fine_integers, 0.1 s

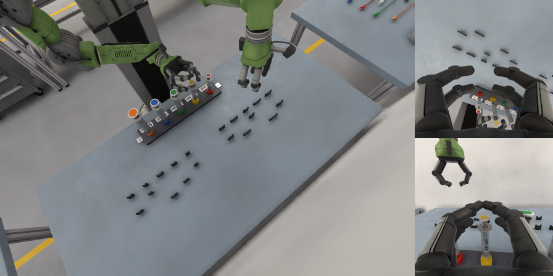R 409 27 143, 99 8 15, 8 -100 -1, 0, tips 19 -8 146, 18 5 146, -18 29 146, -18 -29 146. L 588 161 197, 12 5 -99, 41 -91 1, 30, tips 18 23 131, 18 -23 131, -18 -24 131, -18 23 130. Base. Camera 817 -165 675, -33 18 -93, 62 78 -7
40907,2742,14286,-20035,-750,-23330,0,1871,-796,14604,1842,486,14592,-1842,2945,14649,-1842,-2900,14648,58758,16090,19700,-30480,-6468,-1988,3039,1807,2321,13098,1842,-2318,13075,-1842,-2363,13070,-1842,2327,13043,0,0,0

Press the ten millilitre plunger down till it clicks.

41184,2702,13433,-20035,-749,-23330,0,1872,-567,14500,1842,95,14413,-1842,2961,14642,-1842,-2863,14629,58737,16092,19710,-30480,-6468,-1990,3030,1809,2315,13099,1842,-2365,13077,-1842,-2339,13065,-1842,2270,13029,5,-5,1
